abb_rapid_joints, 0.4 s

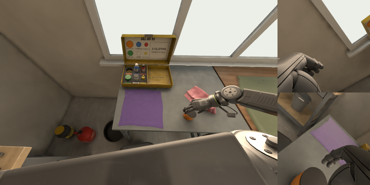R joints 53 101 -89 119 124 -45 -90, 281 -359 72, 0 0 -100, 17 99 0, 69, tips 13 0 105, 20 80 105, 5 83 106, -8 34 56, -18 32 50. L joints 4 136 20 89 130 -73 14, 446 353 565, 0 0 -100, -100 0 0, 81, tips 13 10 103, 18 -89 104, 3 -90 105, -11 -90 102, -24 -88 86. Torso joints 738. Base. Head -9 56. Camera 122 -11 596, 55 -8 -83, -15 -99 0
T_ROB_R: MoveAbsJ [52.6,101.4,-88.8,119.2,124.4,-44.7,-89.6], vmax, fine, tool0;
T_ROB_R: g_MoveTo 68.9;
T_ROB_R: Set_thumb [12.8,-0.1,104.7];
T_ROB_R: Set_index [19.7,80.1,105.4];
T_ROB_R: Set_middle [5.2,82.7,105.6];
T_ROB_R: Set_ring [-8.1,33.6,55.5];
T_ROB_R: Set_little [-17.6,32.4,49.6];
T_ROB_L: MoveAbsJ [3.8,136.5,20.3,88.7,130.1,-72.6,14.3], vmax, fine, tool0;
T_ROB_L: g_MoveTo 80.6;
T_ROB_L: Set_thumb [12.6,10.4,103.3];
T_ROB_L: Set_index [17.7,-89.0,104.3];
T_ROB_L: Set_middle [3.3,-89.5,105.3];
T_ROB_L: Set_ring [-10.5,-90.1,102.1];
T_ROB_L: Set_little [-23.7,-87.9,85.7];
Set_torso [738.1];
Set_base [0.0,0.0,0.0];
Set_head [-8.5,56.2];

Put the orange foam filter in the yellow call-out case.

T_ROB_R: MoveAbsJ [51.0,98.5,-91.2,116.6,124.6,-41.3,-92.2], vmax, fine, tool0;
T_ROB_R: g_MoveTo 55.8;
T_ROB_R: Set_thumb [12.8,6.2,104.6];
T_ROB_R: Set_index [20.1,71.4,105.4];
T_ROB_R: Set_middle [5.2,76.3,105.6];
T_ROB_R: Set_ring [-8.1,33.5,55.5];
T_ROB_R: Set_little [-17.5,32.6,49.4];
T_ROB_L: MoveAbsJ [3.9,136.4,20.3,88.7,130.1,-72.6,14.3], vmax, fine, tool0;
Set_base [0.0,-0.1,0.0];
